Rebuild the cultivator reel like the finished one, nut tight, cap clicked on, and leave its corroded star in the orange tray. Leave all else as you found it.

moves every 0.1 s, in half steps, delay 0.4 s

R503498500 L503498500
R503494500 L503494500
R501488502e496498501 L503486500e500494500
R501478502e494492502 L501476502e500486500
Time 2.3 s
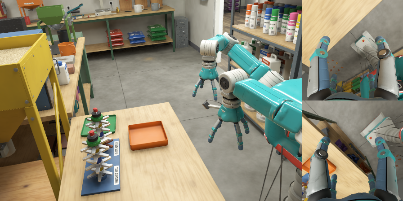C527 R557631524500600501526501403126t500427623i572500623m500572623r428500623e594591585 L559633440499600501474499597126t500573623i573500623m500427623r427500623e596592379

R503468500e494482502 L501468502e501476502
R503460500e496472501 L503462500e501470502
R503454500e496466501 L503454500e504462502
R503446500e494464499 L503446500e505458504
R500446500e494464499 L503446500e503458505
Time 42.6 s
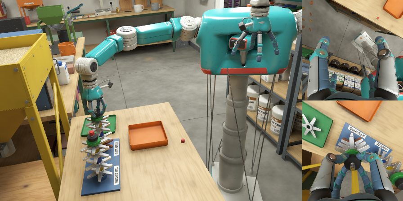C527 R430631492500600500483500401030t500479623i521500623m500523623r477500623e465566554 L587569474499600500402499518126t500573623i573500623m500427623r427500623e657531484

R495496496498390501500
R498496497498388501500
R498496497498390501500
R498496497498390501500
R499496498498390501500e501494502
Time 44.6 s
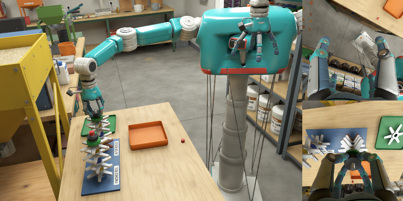C527 R429631492500600500564500576034t500478623i522500623m500526624r475500624e466567553 L587569474499600500402499518126t500573623i573500623m500427623r427500623e657531484

R501498502499606498500m500501500
R501496502499606498500t500498500e500492503
R500496503502608499500
R500496503502606499500
R501498502499606498500
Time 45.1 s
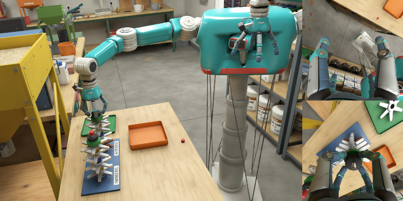C527 R429631491500600500598500519045t500472623i528500623m500530623r471500623e466567554 L587569474499600500402499518126t500573623i573500623m500427623r427500623e657531484

R500498503499606498500
R500496503500608500500
R501496502502608499500e502492499
R501498502500606500500
R500498500500606500500
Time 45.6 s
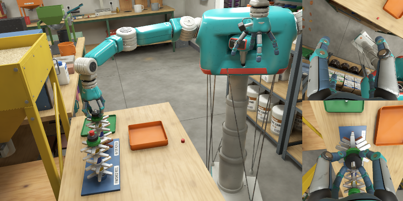C527 R429631492500600500570500429046t500471623i529500623m500530623r470500623e465566554 L587569474499600500402499518126t500573623i573500623m500427623r427500623e657531484

R501498502499606498500
R501496502499608498500
R500496503500608497500
R500498503500606497500
R501498502500606500500e499494498
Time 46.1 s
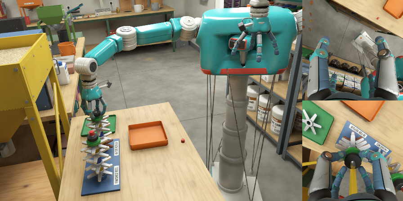C527 R429631491500600500479500402046t500471623i529500623m500530623r470500623e466566553 L587569474499600500402499518126t500573623i573500623m500427623r427500623e657531484

R501498502500606500500
R501496502500608500500
R500498503499608498500
R500496503499606498500
R500496503502606499500
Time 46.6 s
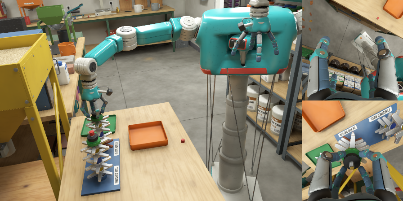C527 R429631491500600500407500464046t500471623i529500623m500530623r470500623e466566553 L587569474499600500402499518126t500573623i573500623m500427623r427500623e657531484

R501498502502608499500e499494496
R501498502500608500500
R501496502500606500500
R501496502499606498500
R501498502499604498500
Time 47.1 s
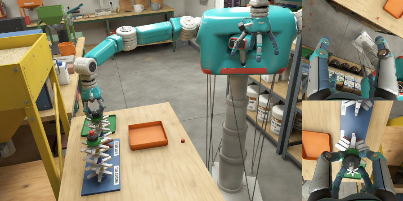C527 R429631492500600501419500559046t500470623i529500623m500530623r470500623e466566553 L587569474499600500402499518126t500573623i573500623m500427623r427500623e657531484

R501498502500586500500
R500498500500564500500
R500496500500534500500
R500496503500512500500
hold
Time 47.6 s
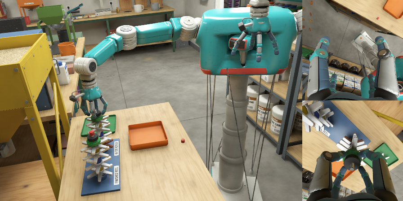C527 R429631492500600500502500600046t500470623i529500623m500530623r470500623e466565553 L587569474499600500402499518126t500573623i573500623m500427623r427500623e657531484

hold
R501498502500496500500t500504500i496500500m500496500r504500500
R501498502500492500500i495500500m500495500r505500500
R501498502500490500500t500504500i495500500m500495500r505500500
R501496502500490500500t500504500i495500500m500495500r505500500
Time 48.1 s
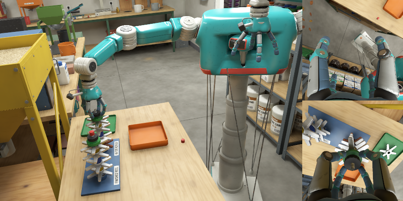C527 R429631492500600500524500597046t500470623i529500623m500530623r470500623e466565553 L587569474499600500402499518126t500573623i573500623m500427623r427500623e657531484

R500496503500488500500t500504500i495500500m500495500r500500499e499494498
R500498503500486500500t500504501i495500500m500500499r499500500
R498498501500470500500t500501500i498500499m500498499r502500499
R501498502500450500500t500506497i490500496m500489496r513500496
R501498502498424501500t500511494i484500492m500481492r520500492
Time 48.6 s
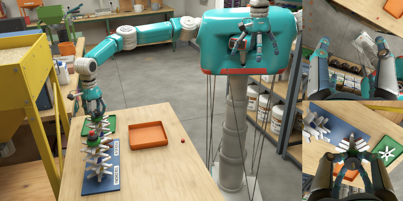C527 R429631492500600500517500599036t500476623i523500623m500525624r474500624e466565553 L587569474499600500402499518126t500573623i573500623m500427623r427500623e657531484

R501496502498402501500t500511494i484500492m500481492
R500496503498392501500t500511495i484500492
R500496503501388502500
R500496503500388503500i484500492r519500492e500496500 Le501500502
R498496504498390501500t500513494i481500491m500480491r521500491
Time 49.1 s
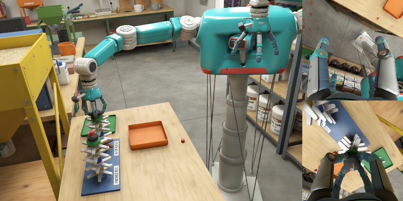C527 R429631492500600500470500595031t500478622i520500623m500523623r476500623e466565553 L587569474499600500402499518126t500573623i573500623m500427623r427500623e657531484

R498494504500390500500t500514493i480500490m500479490r522500490
R498496504501390502500t500516492i478500488m500477488r524500488
R496496505498388501500
R496494505498388501500
R495494503500390503500e498496501
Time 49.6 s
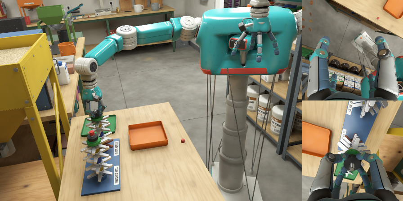C527 R429631491500600500403500524030t500478622i520500623m500522623r476500623e466565553 L587569474499600500402499518126t500573623i573500623m500427623r427500623e657531484

R495496503500390503500
R495494503498390501500
R494494502498390501500
R494496502500390503500
R494494502500388503500e500496500
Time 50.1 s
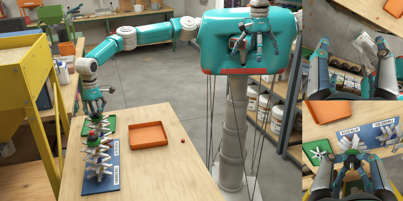C527 R430631491500600500429500429030t500478622i520500623m500522622r476500622e466566554 L587569474499600500402499518126t500573623i573500623m500427623r427500623e657531484

R494494499498388501500
R494494499498390501500
R494494499498390501500
R496494498498390501500
R496494498497390502500
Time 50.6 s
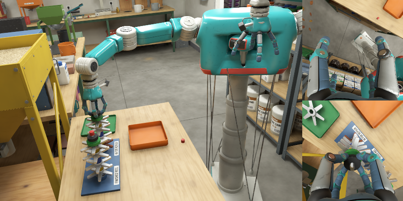C527 R430631492500600500514500401030t500479622i520500623m500522622r476500622e465566554 L587569474499600500402499518126t500573623i573500623m500427623r427500623e657531484

R498494497497388502500e500496503
R498494497498390501500
R498494497498390501500
R500494497498390501500
R500494497498392501500
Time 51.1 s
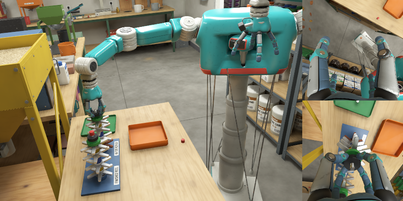C527 R429631492500600500595500470030t500479622i520500623m500522623r477500622e465567554 L587569474499600500402499518126t500573623i573500623m500427623r427500623e657531484

R500494497498410501500e500496497
R502494499498436501500
R502496499498466501500
Ri478499488m501477489r523499489
R502494499500498500500i478499488m501477489r523499489
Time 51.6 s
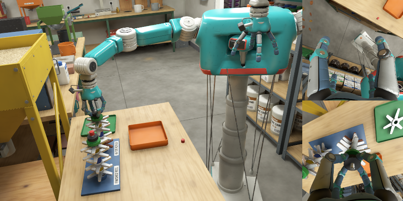C527 R429631492500600501577499564030t500479622i520500622m500522622r476500622e465567554 L587569474499600500402499518126t500573623i573500623m500427623r427500623e657531484

Ri478499488m501477489r523499489
Ri478499488m501477489
Rt500512495i483500492m501482492r518500492
R502496499497504500500t500504499i494500498m500494498r506500498
R502496499497508500500t500499500i501500500m500501500r499500500
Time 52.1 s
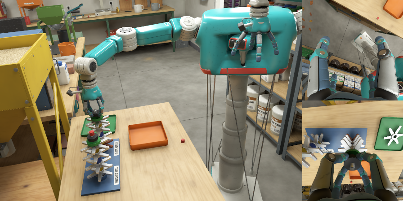C527 R429631492500600501561499579030t500479622i520500622m500523623r476500623e465567554 L587569474499600500402499518126t500573623i573500623m500427623r427500623e657531484

R503496500500514500500t500498500i502500500m500502500r498500500
R502496499500524500500t500497500i503500500m500503500r497500500
R503498500500556500500t500496500i503500500m500503500r496500500
R501498502500588500500t500496500i506500500m500504500r497500500
R500496503499602498500t500496500i506500499
R500496503499606498500
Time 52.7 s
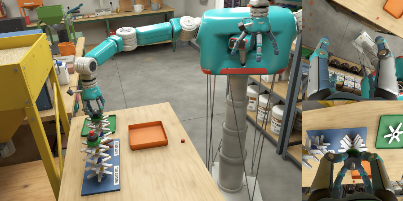C527 R429631492500600500567500574035t500477623i523500623m500525623r474500623e465567554 L587569474499600500402499518126t500573623i573500623m500427623r427500623e657531484

R500498503502608499500i502500500e502494499
R501498502502608499500
R501496502500606500500
R501496502499606498500
R500498503499608498500
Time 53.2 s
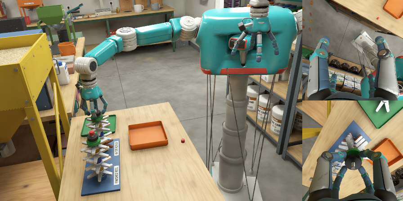C527 R429631492500600499600500510044t500471623i529500623m500529623r471500623e465567554 L587569474499600500402499518126t500573623i573500623m500427623r427500623e657531484

R501498502500608497500
R501498502502606499500e502492499
R501496502500606500500
R500496503500606500500
R501498502499606498500
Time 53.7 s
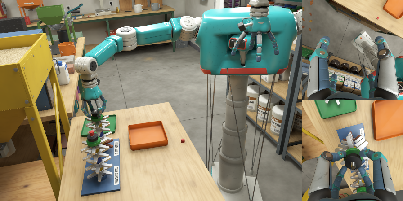C527 R429631492500600500554500416045t500471623i530500623m500530623r471500623e465566554 L587569474499600500402499518126t500573623i573500623m500427623r427500623e657531484

R501498502499608498500
R501498502502608499500
R500496503502606499500
R500496500500606500500e499492498
R500498503499606498500
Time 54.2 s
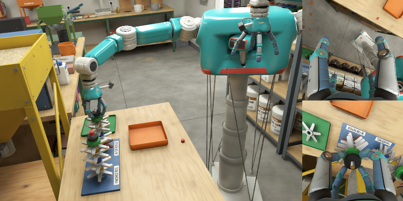C527 R429631492500600500460500408045t500471623i530500623m500530623r471500623e465565554 L587569474499600500402499518126t500573623i573500623m500427623r427500623e657531484

R501496502499606498500
R500498503500608500500
R501498502500608500500
R501498502499606498500
R501496502499606498500
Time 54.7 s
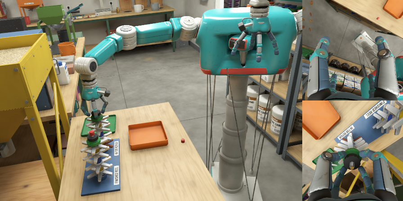C527 R429631492500600500401500483045t500471623i530500623m500530623r471500623e466565553 L587569474499600500402499518126t500573623i573500623m500427623r427500623e657531484

R500496503502606499500e499494496
R501496502502606499500
R500496500500606500500
R501498502500604500500
R500498503499588498500
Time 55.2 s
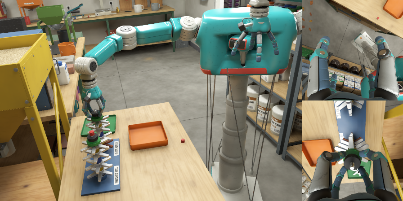C527 R429631492500600500432500573045t500471623i530500623m500530623r471500623e465565554 L587569474499600500402499518126t500573623i573500623m500427623r427500623e657531484

R500498503499564498500
R501498502500534500500
R501496502500512500500
hold
hold
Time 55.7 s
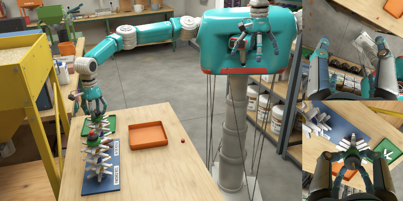C527 R429631492501600500514500599045t500471623i530500623m500530623r471500623e466564553 L587569474499600500402499518126t500573623i573500623m500427623r427500623e657531484

R501498502500496500500t500503500i496500500m500496500r504500500
R501498502500492500500t500504500m500495500
R501498502500490500500i495500500m500495500r504500500
R501498502500490500500t500504500i495500500m500495500r505500500
R500496503500490500500t500504500i495500500m500497500r499500500
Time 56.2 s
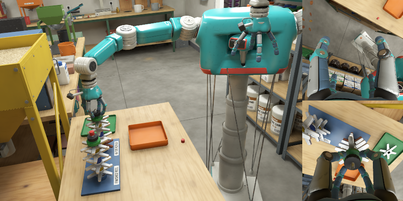C527 R429631492501600500524500597045t500471623i530500623m500530623r471500623e466564553 L587569474499600500402499518126t500573623i573500623m500427623r427500623e657531484

R498496501500486500500t500504500i495500500m500500499r499500500
R498498501498470501500t500503499i495500498m500493498r507500498
R501498502500450503500t500509496i487500494m500483493r517500494e500494500 Le498500501
R502496503501422502500t500511495i485500492m500480491r519500492
R501496502500402500500m500482492
